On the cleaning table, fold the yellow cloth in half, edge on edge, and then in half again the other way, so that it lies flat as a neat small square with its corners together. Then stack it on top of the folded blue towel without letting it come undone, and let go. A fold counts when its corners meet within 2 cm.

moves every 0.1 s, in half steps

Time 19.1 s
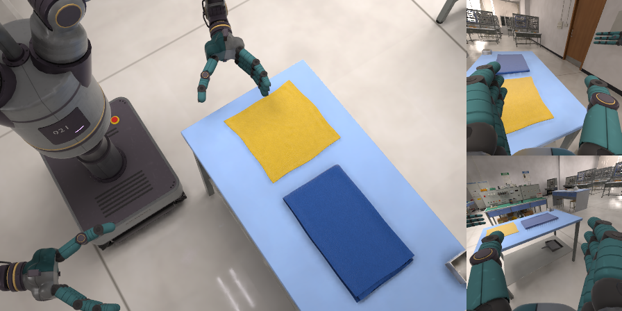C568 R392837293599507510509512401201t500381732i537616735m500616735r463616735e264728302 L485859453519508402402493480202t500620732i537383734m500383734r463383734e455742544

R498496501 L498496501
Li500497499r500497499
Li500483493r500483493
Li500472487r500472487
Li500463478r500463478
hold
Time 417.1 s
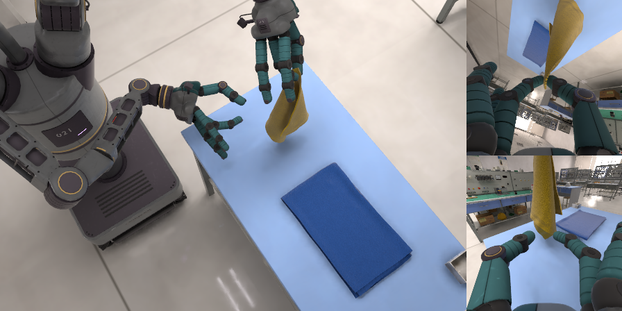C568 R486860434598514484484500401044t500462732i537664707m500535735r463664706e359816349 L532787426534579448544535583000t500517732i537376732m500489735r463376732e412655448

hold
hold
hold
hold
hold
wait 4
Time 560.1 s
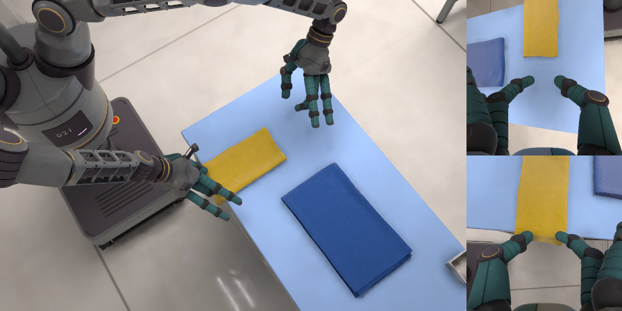C568 R458890380555582516559476423056t500457732i537664707m500541734r463664706e356724335 L539865446470584454448526581049t500540731i537336706m500463734r463339709e475729461

R464494489481488471500t500493500 L489494497
R465496490481488471500 L486496496
R468500493483486470500 L485498495
R471506494483486470500 L487496494
R476512495481488471500 L486494492
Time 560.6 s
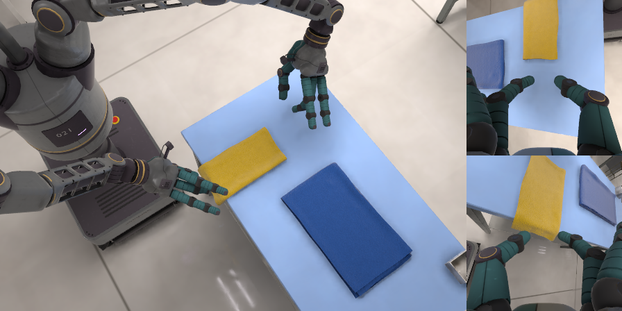C568 R451889377571569510558449436069t500450732i537664707m500548734r463664706e343739320 L537865445470584454448526581049t500540731i537336706m500463734r463339709e475727460

R481518499480488470500 L486494492
R486522499482488469500 L487496494
R486526499483488470500 L485496495
R487526498481490471500 L485496495
R487526498480490470500 L485494495
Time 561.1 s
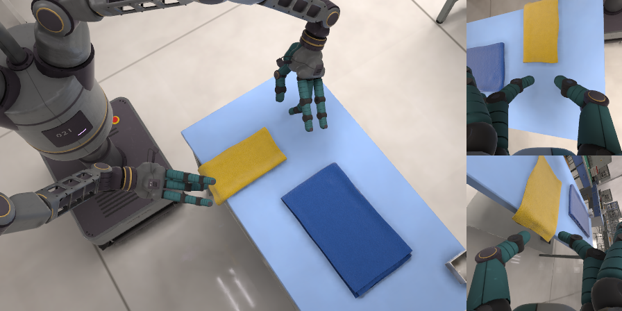C568 R448894377586550508548425455069t500450732i537664707m500548734r463664706e336762313 L533865443471584454448526581049t500540731i537336706m500463734r463339709e473724458

R487524501480488470500 L485496495
R486526499480488470500 L487494494
R486526499481488471500 L490494494
R486526499481488471500 L491496496
R487526498481488471500 L491496496
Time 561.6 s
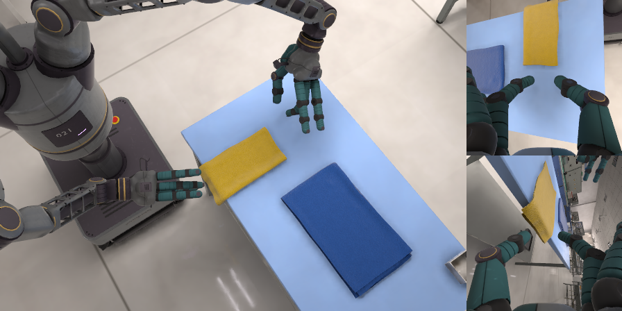C568 R445900376596525512527406478069t500450732i537664707m500548734r463664706e330785313 L531865441471584454448526581049t500540731i537336706m500463734r463339709e473722457

R489526497481490471500 L491496496
R487524498480490472500 L491494496
R488522500482490476500 L492496498
R490518499486492480500 L492496498
R495512499489496485500 L492496498
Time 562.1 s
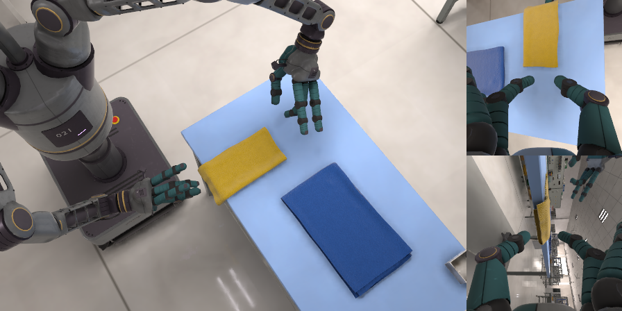C568 R443906376598503521504400496069t500450732i537664707m500548734r463664706e328803317 L529865440471584454448526581049t500540731i537336706m500463734r463339709e472721457

R495508499492498491500
L496496500
R498498501500500500500
R498496501
hold
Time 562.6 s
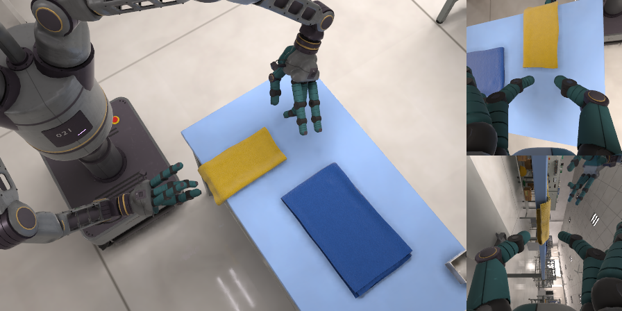C568 R442907376598499522499400500069t500450732i537664707m500548734r463664706e328806319 L529865440470584454448526581049t500540731i537336706m500463734r463339709e472720456

hold
hold
R512498505
R527498510
R540498518
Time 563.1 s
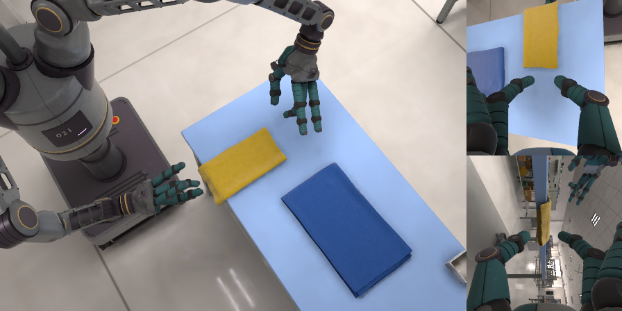C568 R445908377598499522500400499069t500450732i537664707m500548734r463664706e330807320 L529865440470584454448526581049t500540731i537336706m500463734r463339709e472720456

R547498522
R550500522
R550500522
R547500522
R541500520
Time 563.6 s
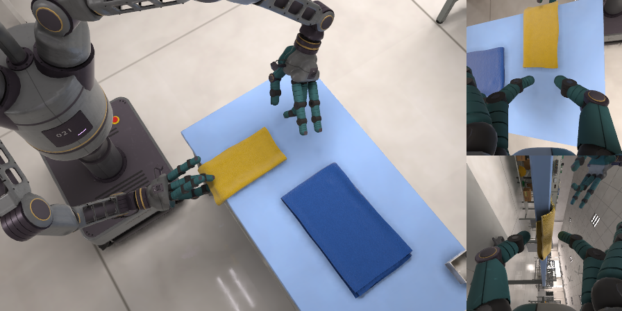C568 R458908382598499522499400499069t500450732i537664707m500548734r463664706e337810326 L529865440470584454448526581049t500540731i537336706m500463734r463339709e472720456

R533502518
R524506514
R513510511
R506512506
R501512502
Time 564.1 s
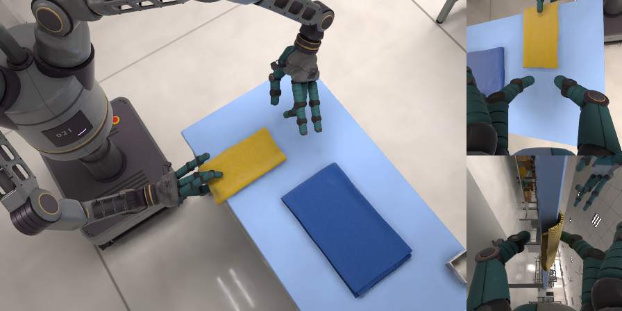C568 R465912386598499522499400499069t500450732i537664707m500548734r463664706e341813330 L529865440470584454448526581049t500540731i537336706m500463734r463339709e472720456

R498512501
hold
R497500499
R493498495
R487496494
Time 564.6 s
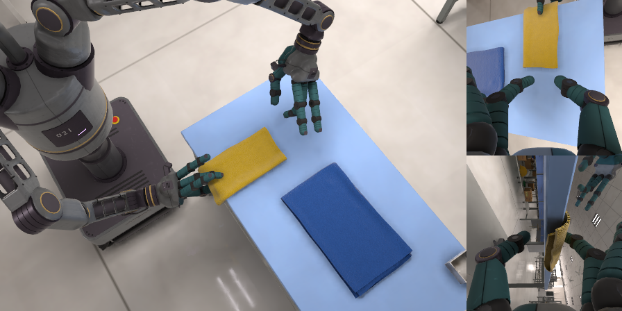C568 R465914386598499522500400499072t500450732i537664707m500550735r463664706e341815331 L529865440470584454448526581049t500540731i537336706m500463734r463339709e472720456

R483496491m500497500
R484498493
R484498493m500496500
R485498495
R490496494
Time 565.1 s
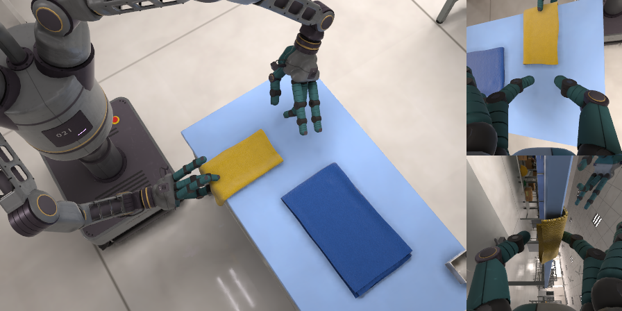C568 R461914384598500522500400500071t500450732i537664707m500550735r463664706e339814329 L529865440470584454448526581049t500540731i537336706m500463734r463339709e472720456

Rm500495499
R497490499
R498482501m500495499
R498476501
R498474501
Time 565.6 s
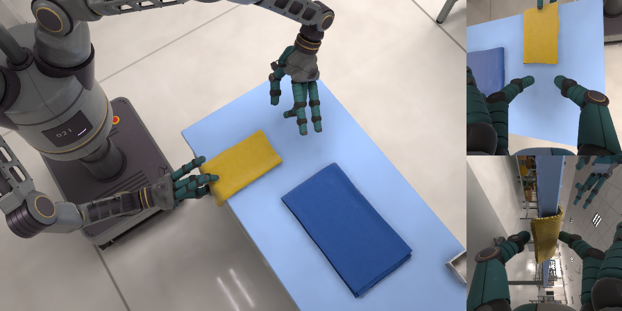C568 R461912384598500522500400500067t500450732i537664707m500546734r463664706e339812328 L529865440470584454448526581049t500540731i537336706m500463734r463339709e472720456

R497476502m500502500
R498478501
R498484501m500503500
hold
hold
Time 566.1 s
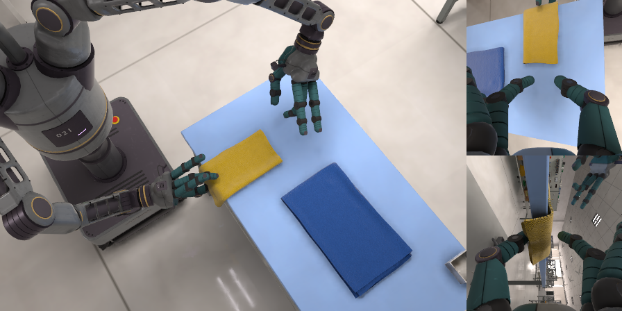C568 R461907384598500522500400500069t500450732i537664707m500547734r463664706e339808326 L529865440470584454448526581049t500540731i537336706m500463734r463339709e472720456

hold
hold
hold
hold
hold
hold
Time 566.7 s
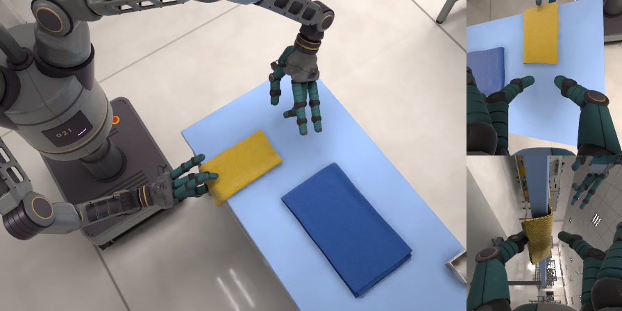C568 R461907384598500522500400500069t500450732i537664707m500548734r463664706e339809326 L529865440470584454448526581049t500540731i537336706m500463734r463339709e472720456

R494494497t500501500
R487492494t500504499i500497502m500494499r500497503
R483492491t500502500i500499500m500498500r500500501
R483492491t500502500m500498500
R484492493t500507499i500496503m500491499r500497502
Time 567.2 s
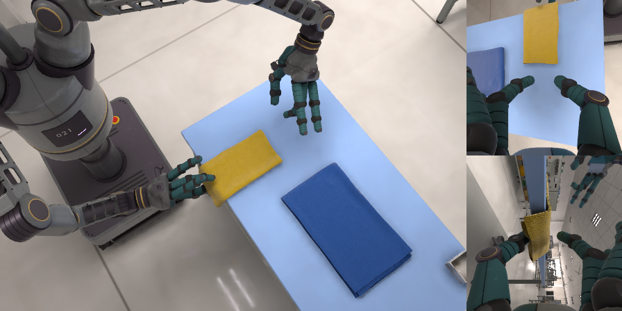C568 R458906382598500522500400500064t500452732i537663707m500545734r463662708e337807324 L529865440470584454448526581049t500540731i537336706m500463734r463339709e472720456

R486492492t500504500i500502499m500496500r500501499
R486492492t500504501m500496501
R487492494t500504501m500497501
R488490495t500504500
R488488495t500505500m500495500
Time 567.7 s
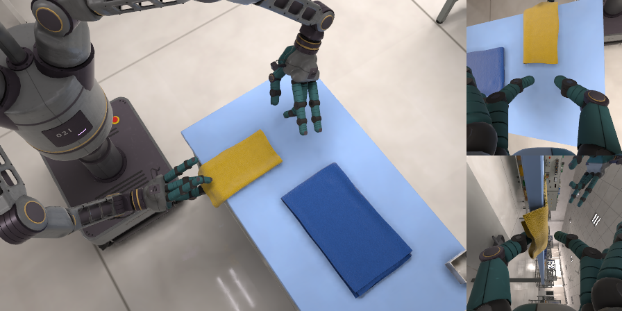C568 R455905380598500522500400500050t500459732i537665706m500537734r463662709e335806322 L529865440470584454448526581049t500540731i537336706m500463734r463339709e472720456

R490488494t500505500m500495500
R490488494t500505500m500495500
R493490495t500505500m500495500
R495492499t500505500
R496494500t500504499i500497502m500494498r500501499
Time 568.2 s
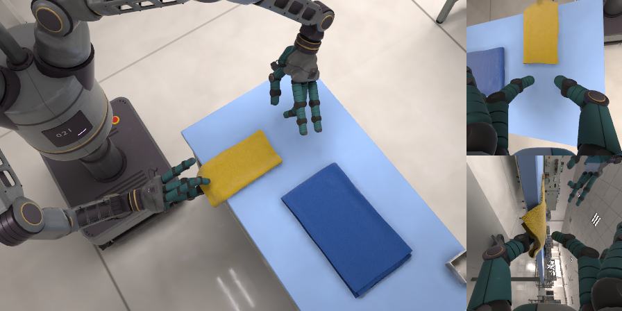C568 R454903379598500522500400500036t500466732i537664706m500530734r463662709e334804321 L529865440470584454448526581049t500540731i537336706m500463734r463339709e472720456

Rt500502500i500499500m500499500r500502498
Rt500503499i500499501m500495499r500501499
Rt500507498i500494505m500490497r500498502
Rt500503501i500501499m500499501r500504496
Rt500504499i500499501m500495499r500502498
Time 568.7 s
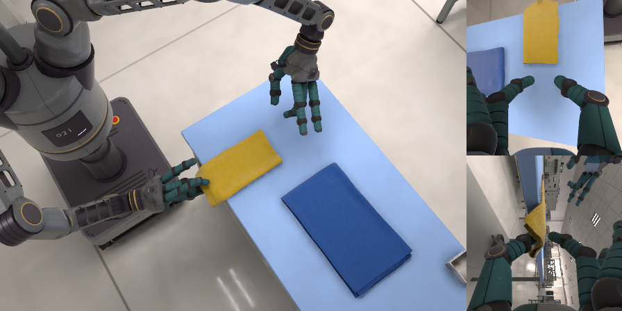C568 R453903379598500522500400500024t500471731i537661709m500524733r463660711e334804321 L529865440470584454448526581049t500540731i537336706m500463734r463339709e472720456

Rt500499501i500505496m500503502r500505495
hold
R498498501t500504499i500497502m500495499r500503497
Rt500501501i500501500m500500501r500505495
Rt500503499i500500501m500496499r500505495
Rt500508498i500493506m500489496r500501499
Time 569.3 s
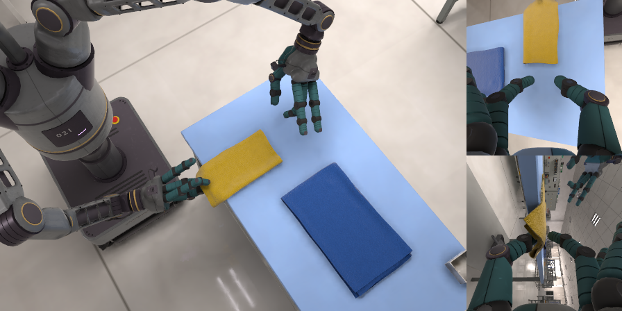C568 R454903379598500522500400500019t500473731i537664707m500521733r463657713e334804321 L529865440470584454448526581049t500540731i537336706m500463734r463339709e472720456

Rt500500501i500500499m500502501r500504496
Ri500503497r500504496
Ri500504496r500509492
Ri500504496
Rt500499500i500506494
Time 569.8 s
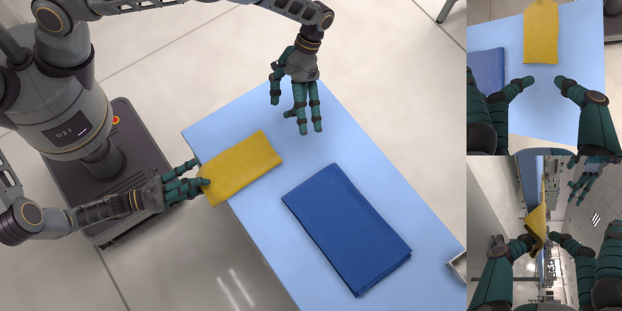C568 R454903379598500522500400500022t500473732i537654715m500523735r463659711e334804321 L529865440470584454448526581049t500540731i537336706m500463734r463339709e472720456

Ri500512489m500501500
Ri500512489r500506495
hold
Ri500506494r500503497
Ri500506495
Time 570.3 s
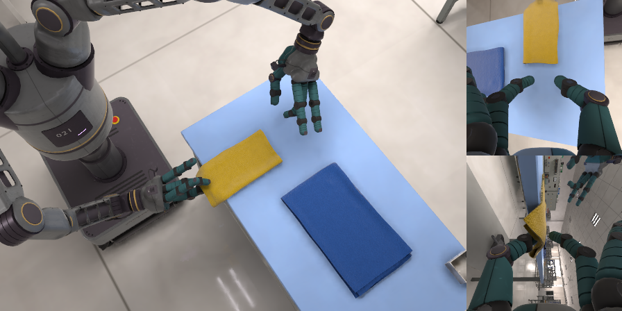C568 R454903379598500522500400500023t500473732i537661710m500524735r463664707e334804321 L529865440470584454448526581049t500540731i537336706m500463734r463339709e472720456

hold
Ri500505495
Ri500502498
R496496500
R494496497i500503497
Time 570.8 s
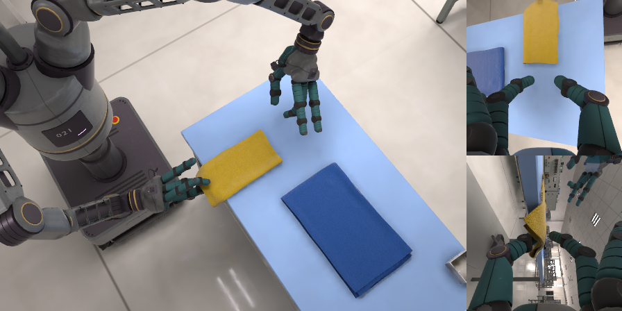C568 R453903379598500522500400500023t500473732i537662709m500524735r463664707e334804321 L529865440470584454448526581049t500540731i537336706m500463734r463339709e472720456

R491494496
R492494498t500501500i500502498m500499500
R495496499t500505500m500495500
R495500499
R496504500t500505500m500495500
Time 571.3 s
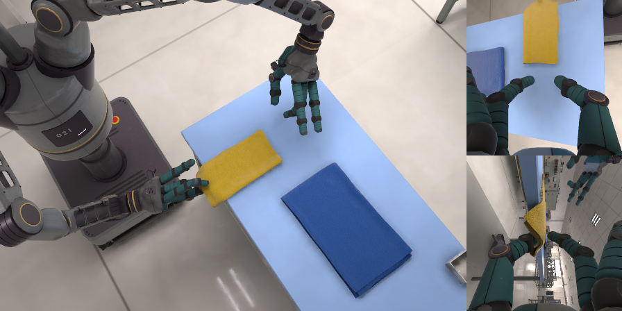C568 R452903378598500522500400500016t500476732i537661710m500521735r463664707e333803320 L529865440470584454448526581049t500540731i537336706m500463734r463339709e472720456

R498506501t500505500m500495500
R498504501t500505500m500495500
Rt500505500m500495500
R497496499t500505500m500494500
Rt500505500m500494500
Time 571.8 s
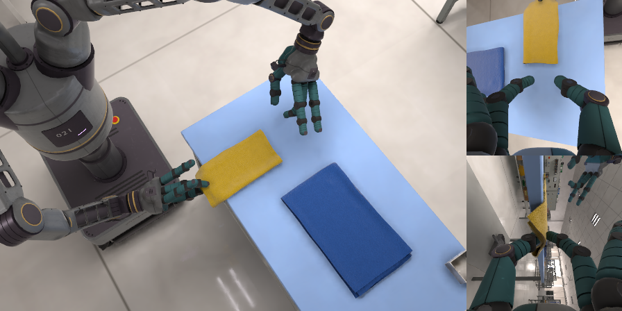C568 R452905378598500522500400499004t500482733i537661710m500515736r463664707e333805321 L529865440470584454448526581049t500540731i537336706m500463734r463339709e472720456

Rt500506499m500493499
Rt500503499m500496498
Rt500509497i500501499m500488495r500496504
Rt500513494i500496503m500480491r500490508
Rt500516493i500491507m500476489r500490508
R498490501498500504500i500490508r500490508 L506496506e507520496
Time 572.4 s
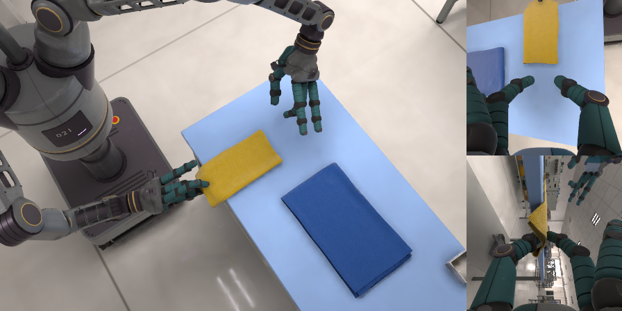C568 R452905378598500522500400500002t500483733i537650719m500514735r463654715e333805321 L529865440470584454448526581049t500540731i537336706m500463734r463339709e472720456

R498482501495500507500i500493505r500490507 L518498515e512532500
R498472501491500512500i500496503r500490507 L528500521
R500466500490500515500i500496502r500489507 L533504525
R499462503489498518500i500496502r500489507 L533504525
R499462503489498518500i500497502r500489506 L534504524
